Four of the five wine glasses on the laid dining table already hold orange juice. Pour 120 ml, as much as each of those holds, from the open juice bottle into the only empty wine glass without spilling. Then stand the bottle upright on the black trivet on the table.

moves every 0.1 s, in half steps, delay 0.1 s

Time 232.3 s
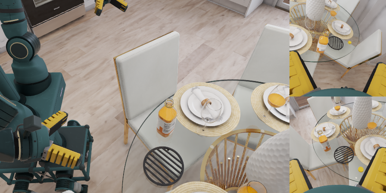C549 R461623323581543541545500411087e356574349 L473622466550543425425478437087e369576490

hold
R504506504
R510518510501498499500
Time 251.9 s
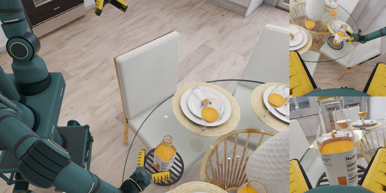C549 R515703343567500574574500433087e441630310 L473622465550543425425478437087e369576490

R475414472e460424505
R483422480
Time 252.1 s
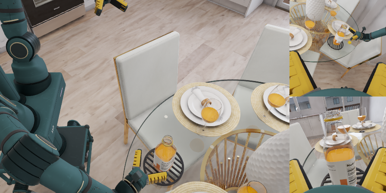C549 R512695340567500574574500433087e437622311 L473622465550543425425478437087e369576490

R489432486
R493450493
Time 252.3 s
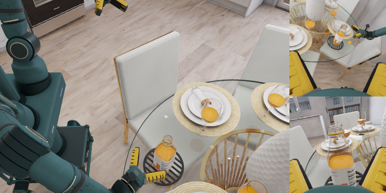C549 R511687338567500574574500433087e433616312 L473622466550543425425478437087e369576490

R496468496
R499484499
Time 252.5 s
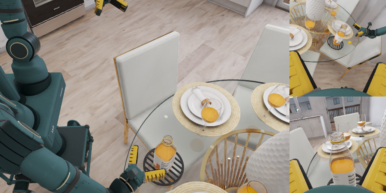C549 R510683338567500574574500433087e432613312 L473622465550543425425478437087e369576490

hold
hold
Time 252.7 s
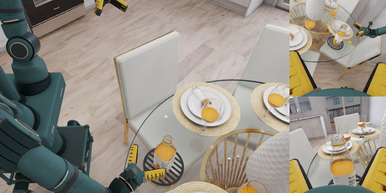C549 R510683338567500574574500433087e431613312 L473622465550543425425478437087e369576490

hold
hold
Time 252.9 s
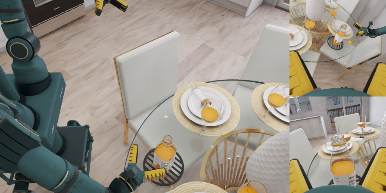C549 R510683338567500574574500433087e431613312 L473622465550543425425478437087e369576490

hold
R503500500
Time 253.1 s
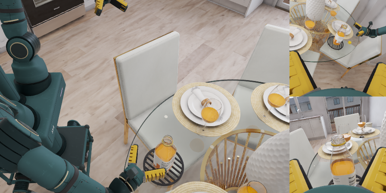C549 R510683338567500574574500433087e431613312 L473622465550543425425478437087e369576490

hold
hold
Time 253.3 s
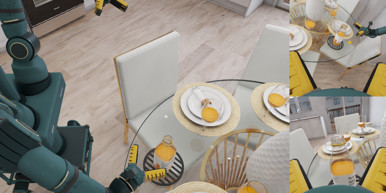C549 R511683338567500574574500433087e431613312 L473622465550543425425478437087e369576490

hold
hold
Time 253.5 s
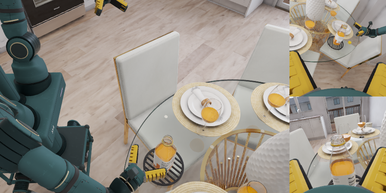C549 R511683338567500574574500433087e432613312 L473622465550543425425478437087e369576490

hold
hold
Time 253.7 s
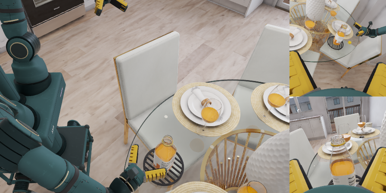C549 R511683338567500574574500433087e432613312 L473622465550543425425478437087e369576490

hold
hold
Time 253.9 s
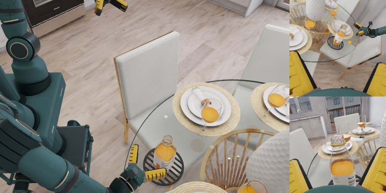C549 R511683338567500574574500433087e431613312 L473622465550543425425478437087e369576490

hold
hold
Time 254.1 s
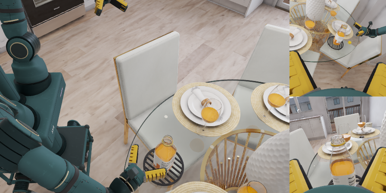C549 R511683338567500574574500433087e431613312 L473622465550543425425478437087e369576490

hold
hold
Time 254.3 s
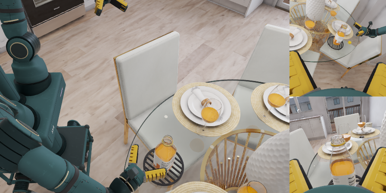C549 R511683338567500574574500433087e431613312 L473622465550543425425478437087e369576490

hold
hold
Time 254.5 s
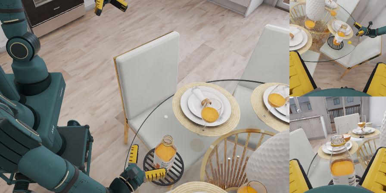C549 R511683338567500574574500433087e431613312 L473622465550543425425478437087e369576490

hold
hold
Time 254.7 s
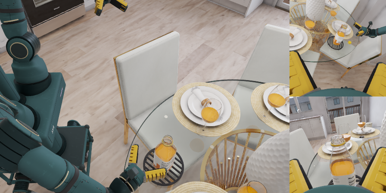C549 R511683338567500574574500433087e431613312 L473622465550543425425478437087e369576490

done
